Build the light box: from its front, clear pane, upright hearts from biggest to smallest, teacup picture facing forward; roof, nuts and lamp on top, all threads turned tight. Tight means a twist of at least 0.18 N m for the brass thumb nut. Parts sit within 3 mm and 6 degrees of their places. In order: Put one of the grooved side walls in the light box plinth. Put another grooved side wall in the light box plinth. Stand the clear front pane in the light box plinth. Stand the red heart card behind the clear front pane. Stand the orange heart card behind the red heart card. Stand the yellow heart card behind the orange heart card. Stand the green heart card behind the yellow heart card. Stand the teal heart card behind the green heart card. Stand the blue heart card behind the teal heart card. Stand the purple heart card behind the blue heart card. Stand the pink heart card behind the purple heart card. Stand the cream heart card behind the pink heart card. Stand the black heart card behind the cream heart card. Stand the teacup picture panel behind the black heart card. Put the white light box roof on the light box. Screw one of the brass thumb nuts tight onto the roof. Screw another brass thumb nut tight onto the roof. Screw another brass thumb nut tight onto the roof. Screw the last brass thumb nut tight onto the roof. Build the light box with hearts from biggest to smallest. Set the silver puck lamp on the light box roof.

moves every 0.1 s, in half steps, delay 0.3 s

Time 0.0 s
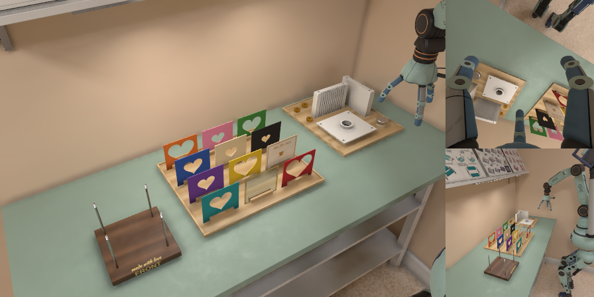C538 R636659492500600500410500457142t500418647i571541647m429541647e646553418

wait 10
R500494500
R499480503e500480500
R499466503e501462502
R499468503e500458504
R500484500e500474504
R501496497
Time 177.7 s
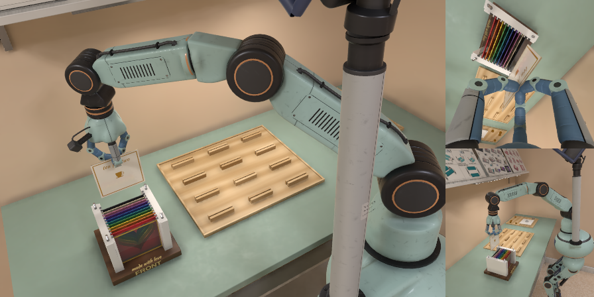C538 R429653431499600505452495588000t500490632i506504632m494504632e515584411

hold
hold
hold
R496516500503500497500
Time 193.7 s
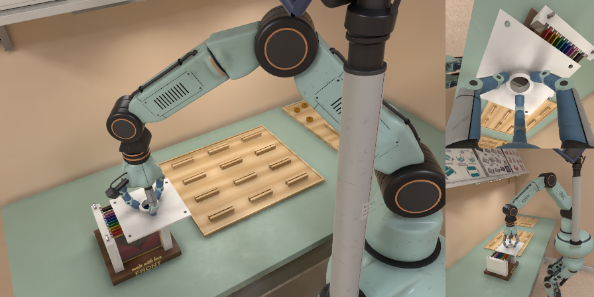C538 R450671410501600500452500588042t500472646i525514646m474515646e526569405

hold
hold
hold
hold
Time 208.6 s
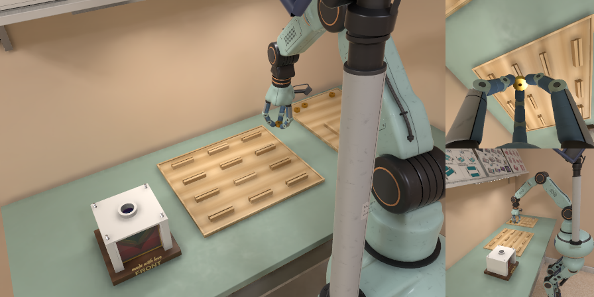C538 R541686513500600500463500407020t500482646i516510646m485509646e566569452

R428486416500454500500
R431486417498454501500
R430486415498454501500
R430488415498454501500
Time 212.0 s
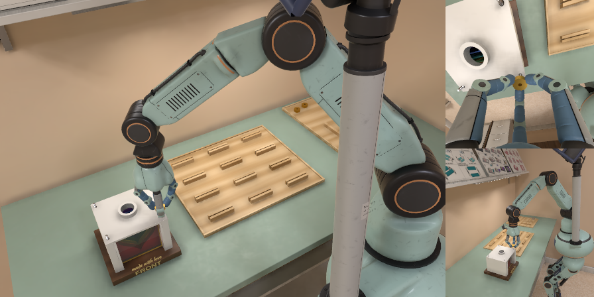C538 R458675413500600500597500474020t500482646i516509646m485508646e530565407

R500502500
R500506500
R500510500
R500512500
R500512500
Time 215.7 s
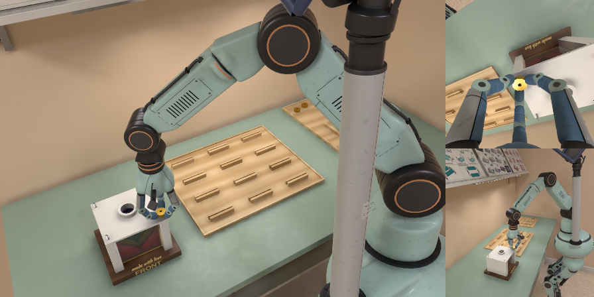C538 R458679413500600501413500550020t500482647i516509646m485508647e528567407

R498502501501608502500
R498500501500608500500t500511495i490493495m512493494
R498500501500610500500
R496502501501610502500
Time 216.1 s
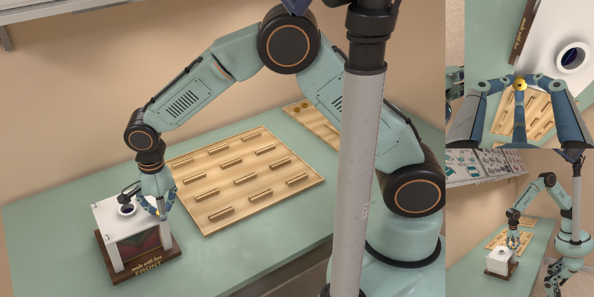C538 R459679413501600500477500597020t500482647i516509646m485508647e528567408

R496500501501608502500
R498500501500610500500
R499502503500608500500
R499502503501610502500
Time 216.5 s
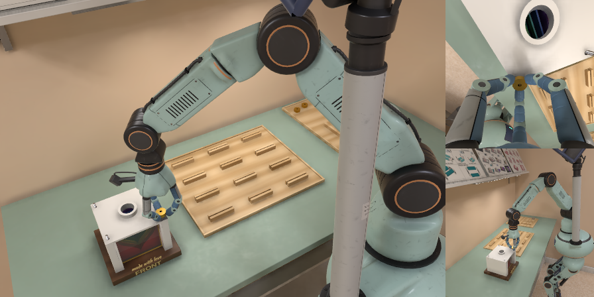C538 R459680413501600500555500584020t500482646i516509646m485508647e528567408

R499500503501580502500
R499500503500538500500
hold
hold
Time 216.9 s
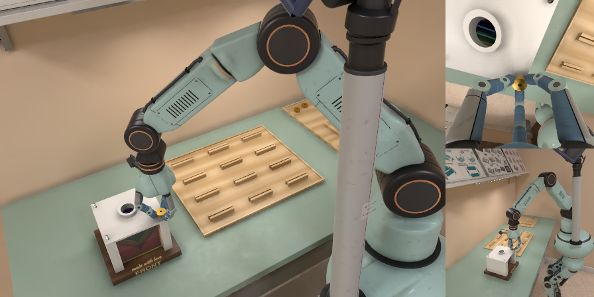C538 R459680413500600499599500516020t500482646i516509646m485508647e529567408

Rt500510495i490494495
Rt500505498i495497498m506497497
R500502504501494502500t500499500i501500500m499500500
R500502504501484502500t500497500i502501500m498501500
R501500502502470499500t500496500i504502500m497502500
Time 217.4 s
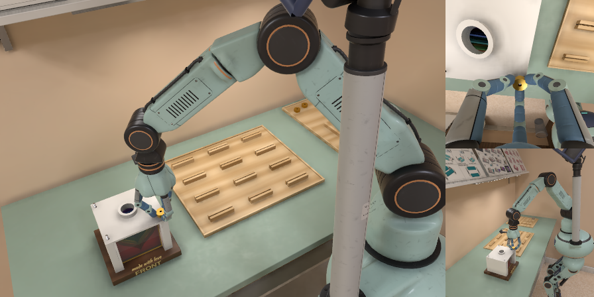C538 R458680413500600499599500511020t500482646i516509646m485509647e528567408

R499500503502434499500t500496500i504502500m497502500
R498500501500400500500i502501500
R500500500500384500500t500498500i501501500m497502500
R500500500500380500500
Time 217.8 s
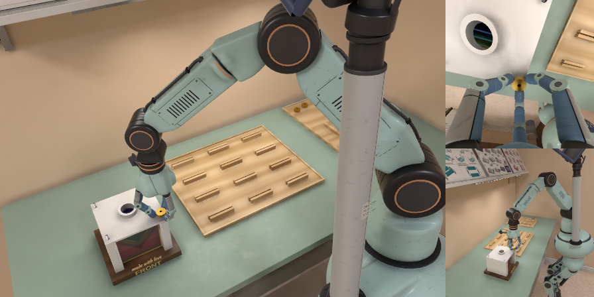C538 R459680413500600500596500528026t500479646i519510646m482510647e529567408

R500500500500382500500t500499500
R500500500500380500500i501501501
R501500502500380500500
R501500502500382500500
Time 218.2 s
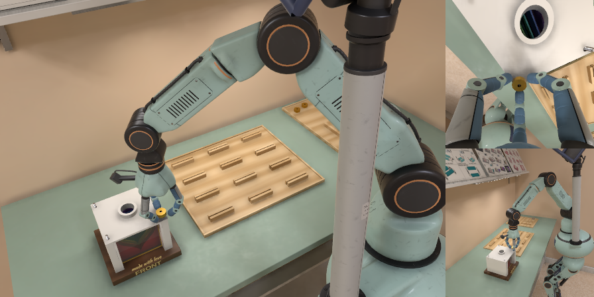C538 R458680413500600500531500595031t500476647i520512646m479512647e528567408

R500500500500382500500
R500500500502380499500
R500500500502380499500
R500500500500380500500
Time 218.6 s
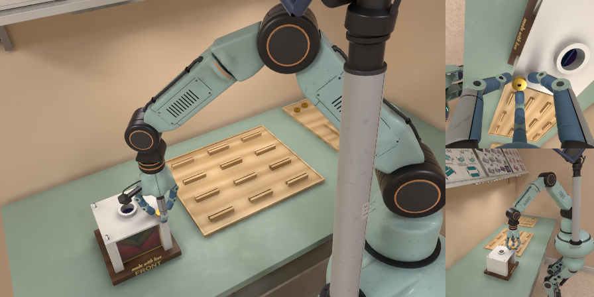C538 R458680413500600500455500589033t500476647i521512647m479512647e529567408

R500500500499380498500
R500498500500380500500
R500500500500380500500
R500500500502380499500
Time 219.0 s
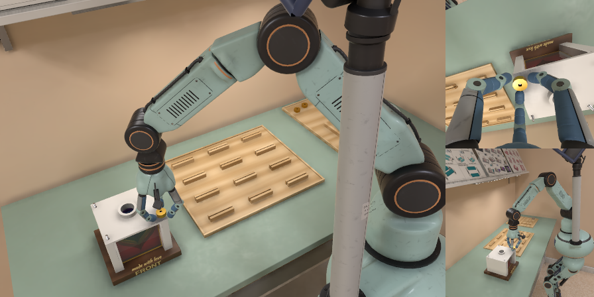C538 R458680413500600500400500509033t500476647i521512647m479512647e528567408

R500500500502382499500
R500500500500378500500
R500500500500380500500
R500498500500380500500
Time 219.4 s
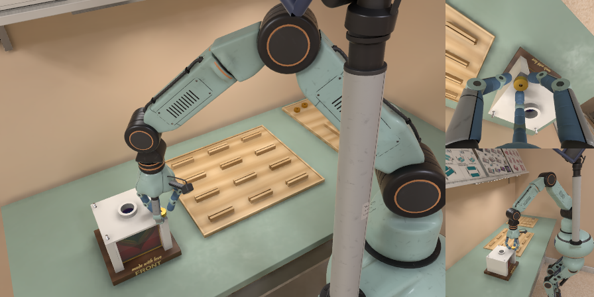C538 R458680413500600500423500436033t500476647i521512647m479512647e529567408

R500498500502380499500
R498500501502380499500
R500500500500382500500
R500500500500380500500
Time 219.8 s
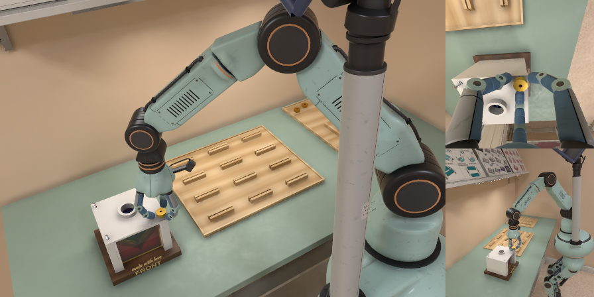C538 R458679413500600500502500400033t500476647i521512647m479512647e529567408

R500500500500380500500
R500500500500390500500
R500500500500430500500
R500500500500474500500
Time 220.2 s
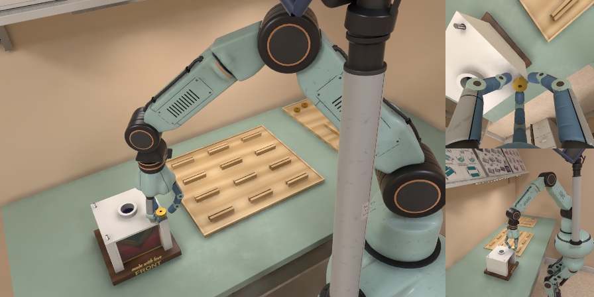C538 R458679413500600500579500439033t500476647i521512647m479512647e529567408

hold
hold
Rt500505500i495497500m505497500
hold
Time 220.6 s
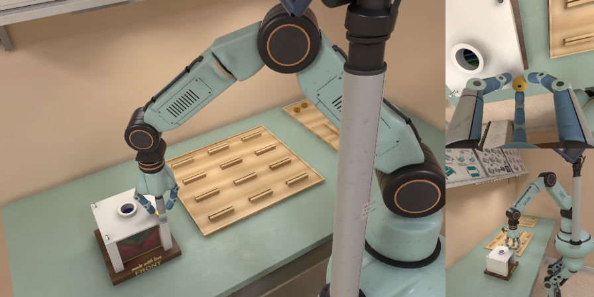C538 R458679413500600500597500477033t500476647i521512647m479512647e529567408

R499500498500504500500t500505500i495497500m505497500
R499500498500512500500t500505500i494497500m505497500
R500500500500528500500t500505500i495497499m501500499
R500500500500560500500t500502499i496498498m504498498
R500500500500590500500t500505497i492496495m508494495
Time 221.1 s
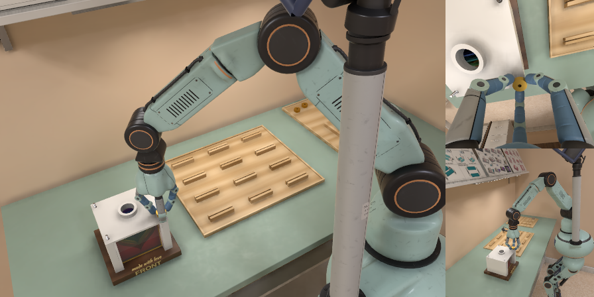C538 R458679413500600500596500473023t500481647i517510647m483510647e529567408

R499500498500602500500t500506496i489495494m511492494
R499500498500606500500t500508496i487495494m512491494
R500498500500606500500t500509496i486495493m512491493
R500498500500606500500
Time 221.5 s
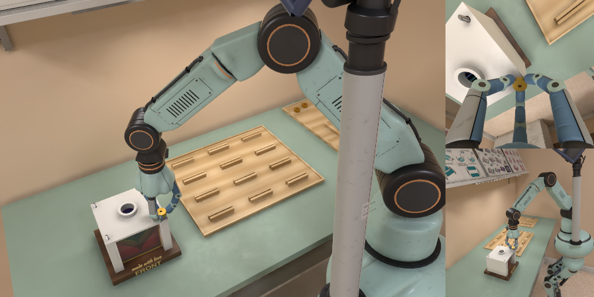C538 R458679413500600500572500431021t500482646i516508647m484510647e529567408

R498498501500606500500
R498498501500608500500
R500498500501606502500
R500498500501606502500
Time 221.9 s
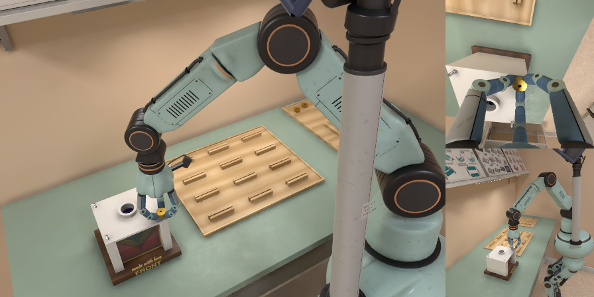C538 R459680413500600500502500400019t500483646i516508646m485510646e529567407

R498498501498606501500
R498498501498606501500i485496493m511490493
R500498500500608500500
R500498500500606500500
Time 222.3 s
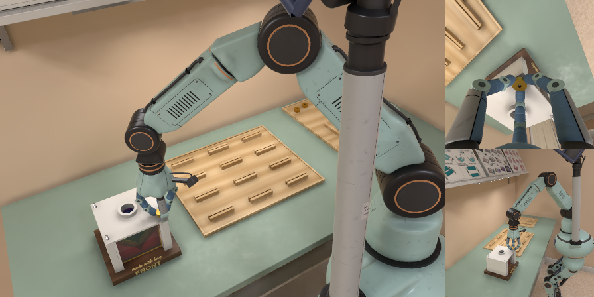C538 R459680413500600500424500435019t500483646i516508646m485510646e528567407

R499498503500606500500
R501498502500608500500
R501498502500604500500
R501498502501606502500
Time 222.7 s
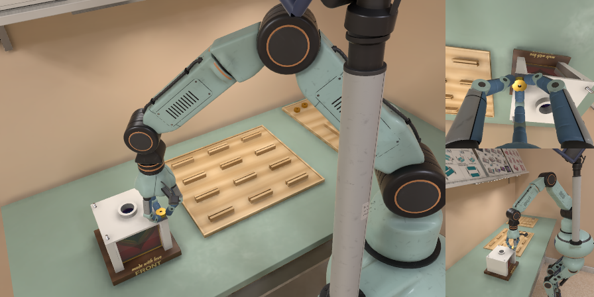C538 R458680413501600500400501500019t500483646i515508646m484509646e528567407

R503498501501608502500
R503498501498606501500i486497494m512491494
R503498501498606501500
R503498501500606500500
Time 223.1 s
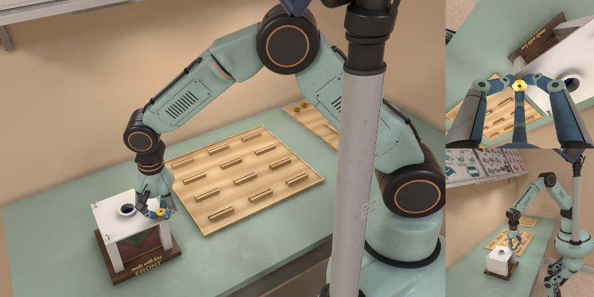C538 R458680413500600500437500578019t500483646i515508646m484509646e528567407

R502498499500604500500
R502498499500604500500
R502498499500606500500
R504498499500608500500
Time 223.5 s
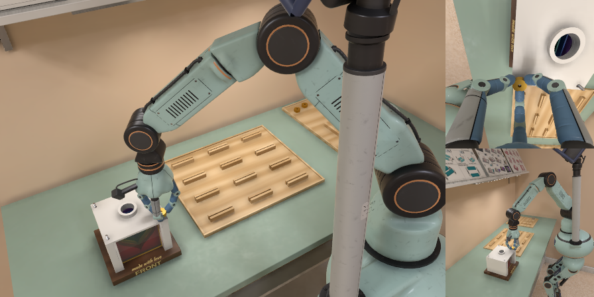C538 R458680413500600500502500600020t500483646i515509647m484509647e528567408

R502498499500608500500
R502498499500606500500
R501498497500604500500
R501498497500578500500
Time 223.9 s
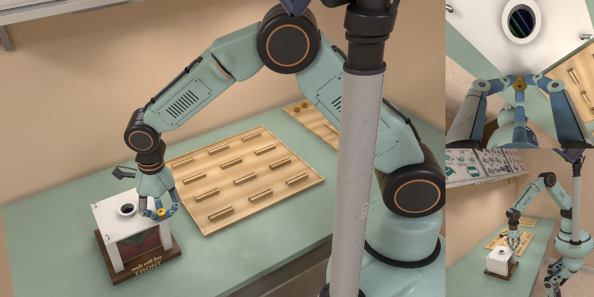C538 R458680413500600500573500568020t500483646i515509647m484509647e528567408

R501498497500536500500
R501498497500508500500
hold
Rt500508496m512492493
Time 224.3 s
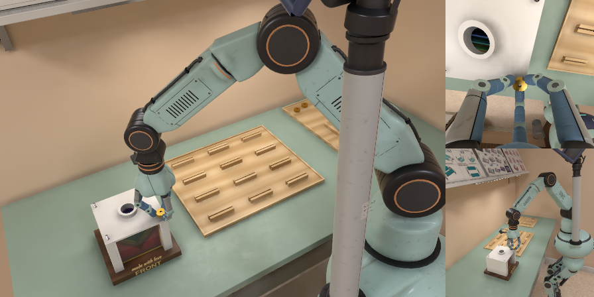C538 R458680413500600500599500511020t500483646i515509647m484509647e528567408

Rt500504498i493498497m506496497
R501498497500496500500t500499500i501500500m499500500
R501498497500490500500t500498500i502501500m498501500
R501498497500480500500t500496500i504502500m496502500
R501498497500452500500t500494500i505503500m495503500
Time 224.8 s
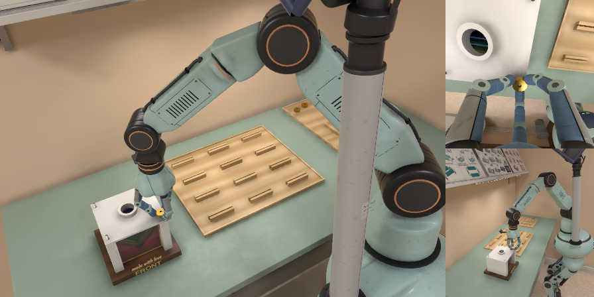C538 R458680413500600500599500511021t500482646i516509647m483510647e528567407

R502500499500418500500i504503499m496502500
R500500500500396500500t500497500i502502500m498501500
R500500500500388500500
R500500500500388500500
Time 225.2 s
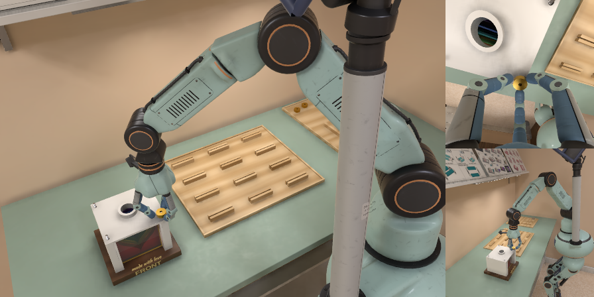C538 R458679413500600500593500536030t500477646i520511647m480512647e529567407

R500500500500390500500
R500500500500390500500
R500500500502390499500
R500500500502390499500
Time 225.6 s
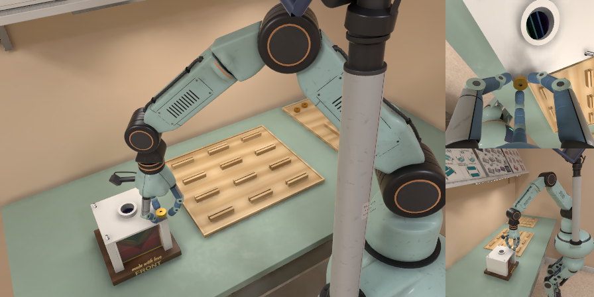C538 R458679413500600500526500597033t500475646i521513647m479512647e529566407

R500500500499388498500
R500500500499388498500
R500500500500390500500
R500500500500386500500
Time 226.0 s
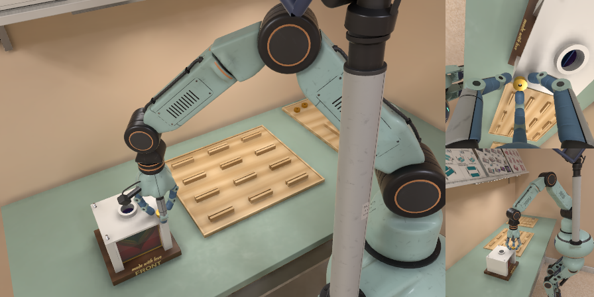C538 R458679413500600500455500590033t500475646i521513647m479512647e529567407

R500500500500388500500
R500500500500388500500
R500500500500390500500
R500500500502388499500
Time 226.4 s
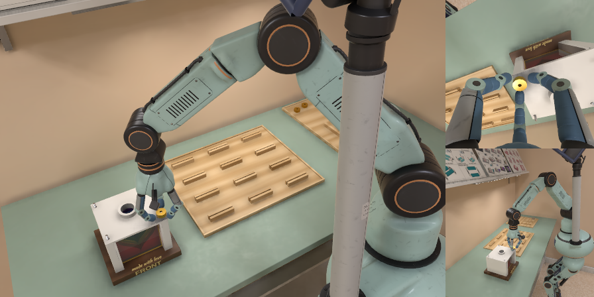C538 R458679413500600500401500517033t500475646i521513647m479512647e529567407

R500500500502388499500
R499500498500388500500
R500500500500388500500
R500500500500390500500
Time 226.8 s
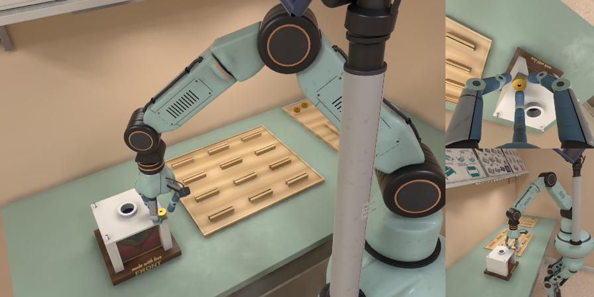C538 R458679413500600501421500438033t500475646i521513647m479512647e529567407

R502500499500388500500
R500500500500388500500
R500500500502388499500
R500500500502390499500
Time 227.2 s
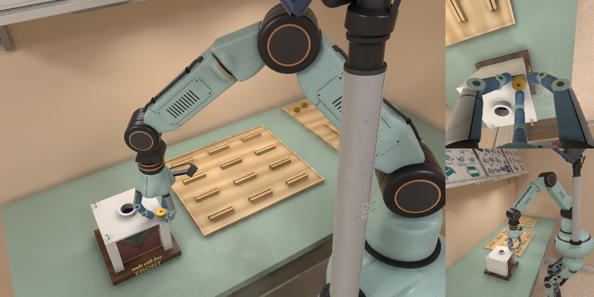C538 R458679413500600500482500402033t500475646i521513647m479512647e529566407

R500500500500390500500
R500500500500390500500
R500500500500390500500
R500500500500416500500
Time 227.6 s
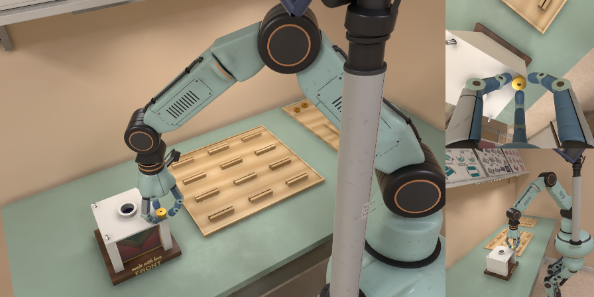C538 R458679413500600500569500428033t500475646i521513647m479512647e529566407

R500500500500462500500
hold
hold
Rt500504501i495497500m505497500
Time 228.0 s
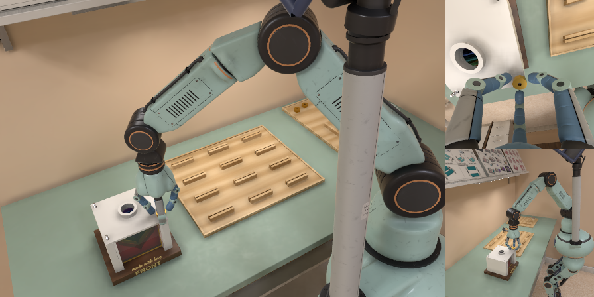C538 R458679413500600500597500477033t500475646i521513647m479512647e529567407

hold
R499500503500504500500t500505500i495497500m505497500
R499500503500514500500t500506500i495497500m505497500
R500500500500530500500t500506500i499499500m505497500
R500500500500562500500t500501499i498498499m502499499
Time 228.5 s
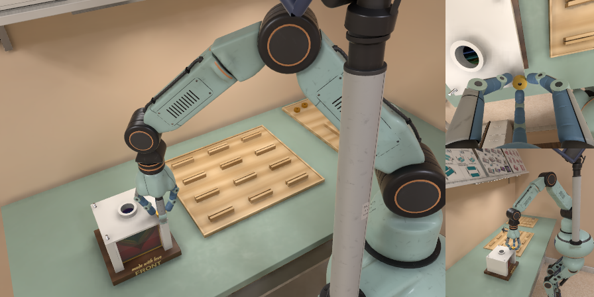C538 R458679412500600500597500477027t500478647i518511647m481511647e529566407

R500502500500590500500t500504497i493496496m506496496
R500502500500604500500t500508496i487494494m510493494
R500500500500604500500t500511495i485493493m513491493
R500500500500604500500
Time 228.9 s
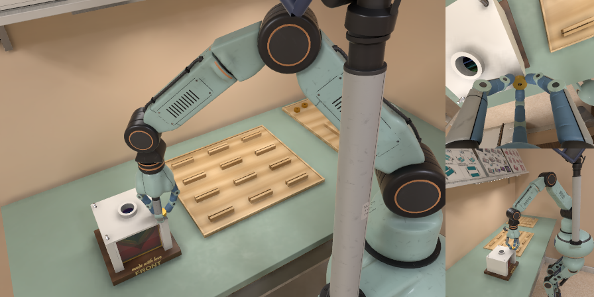C538 R458679413500600500589500453022t500481648i517510648m484510648e529566407

R500500500500608500500
R502500499500608500500i487493493
R502500499500606500500
R502500499500606500500
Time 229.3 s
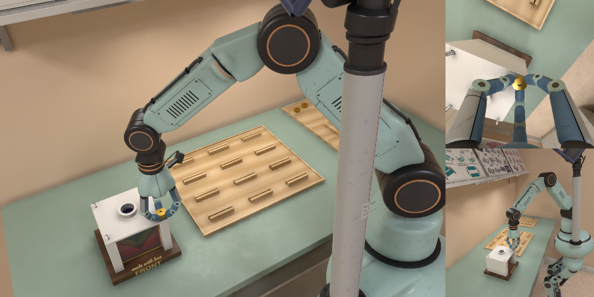C538 R458680413500600500531500405020t500482646i515509647m485509647e528567407

R502498499498606501500
R502498499498606501500
R500500500500606500500
R499500498500608500500
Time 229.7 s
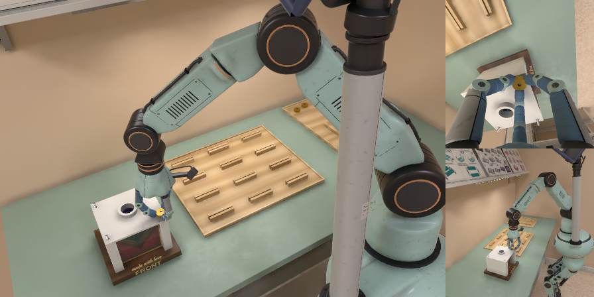C538 R458680413500600501453501412020t500482646i515509646m484508647e528567407

R501498497500606500500
R502498499500606500500
R499500498500606500500
R499498498500606500500
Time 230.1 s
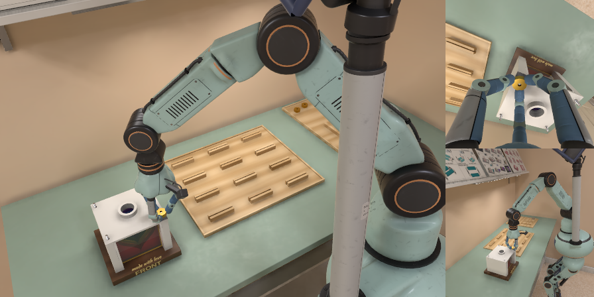C538 R458680413500600500404500472020t500482646i515509646m484508647e528567407

R499498498500606500500
R499500498500606500500
R499498498501604502500
R500498500499606503500
